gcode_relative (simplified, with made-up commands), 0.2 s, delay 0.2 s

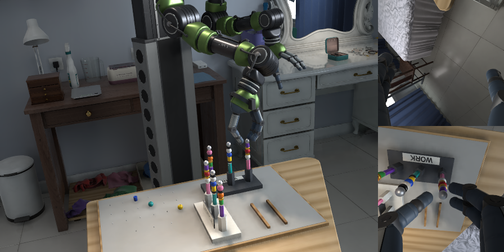R 626 -192 177, 0 1 -100, 16 99 1, 22, tips 0 -20 146, 12 19 147, -12 19 146. L 438 225 246, 65 0 -76, -75 6 -65, 126, tips 0 75 145, 12 -74 147, -12 -74 147. Base. Camera 1452 -957 670, -77 52 -37, 59 81 -9

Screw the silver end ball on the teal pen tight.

T1 G91 G1 X-3.2 Y-7.6 Z4.8 A2.0 B0.8 C12.9 S23.6
